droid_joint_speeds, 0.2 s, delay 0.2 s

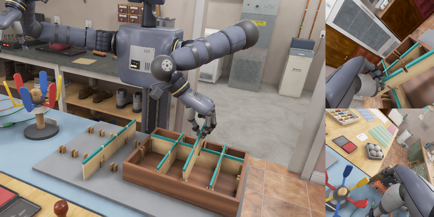R joints 101 55 -64 100 -103 97 -139, 551 -284 302, 0 0 -100, 100 0 0, 96, tips 15 -12 123, 21 106 124, 4 106 125, -13 107 122, -28 104 102. L joints 125 42 -131 98 85 -108 126, 510 379 143, -16 14 -98, -6 -99 -13, 0, tips 13 -39 125, 23 -54 126, 5 -54 126, -10 -43 56, -22 -42 51. Torso joints 654. Camera 1167 475 513, -86 -29 -42, -35 93 7

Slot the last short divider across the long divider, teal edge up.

[0.00, 0.01, 0.00, 0.01, 0.00, 0.00, 0.00, 0.00, 0.000, 0.000, 0.000, 0.000, 0.000, 0.000, 0.000, 0.000, 0.000, 0.000, 0.000, 0.000, 0.000, 0.000, 0.000, 0.02, 0.14, 0.00, 0.24, -0.17, 0.10, 0.25, 1.00, 0.006, 0.000, -0.002, 0.000, 0.000, 0.000, 0.000, 0.000, 0.000, 0.000, 0.000, 0.000, 0.000, 0.000, 0.000, 0.000]
